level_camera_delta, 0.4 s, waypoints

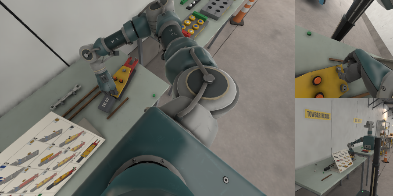R -186 554 259, 1 100 0, 43 -1 -90, 17, tips 15 24 124, 16 69 125, 6 43 74, -10 40 66, -21 39 60. Base. Head -49 69. Camera 639, 0 93 36, 100 0 0

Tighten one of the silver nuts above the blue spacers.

R500512502500500500490t501510498i501492498m500500500r500500499l500500500 B500500500 E500500
